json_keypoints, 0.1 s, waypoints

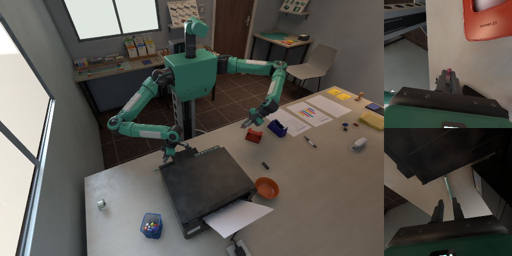R 479 -396 79, -6 -39 -92, 96 -26 4, 22. L 516 158 152, -32 -52 -79, 91 5 -41, 11. Base. Camera 1162 -529 927, -68 32 -67, 44 90 -2
{"right": {"points": [487.0, -348.9, 189.7, 459.2, -390.1, 78.5, 499.4, -400.9, 80.3]}, "left": {"points": [555.1, 219.7, 247.2, 530.4, 158.6, 145.7, 502.4, 156.9, 158.2]}, "base": [0.0, 0.0, 0.000]}

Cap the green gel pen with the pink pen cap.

{"right": {"points": [493.4, -343.0, 172.5, 461.4, -386.5, 63.4, 502.0, -396.0, 63.2]}, "left": {"points": [550.8, 207.3, 247.8, 520.4, 144.1, 149.6, 497.2, 143.9, 160.2]}, "base": [0.1, 0.0, 0.000]}
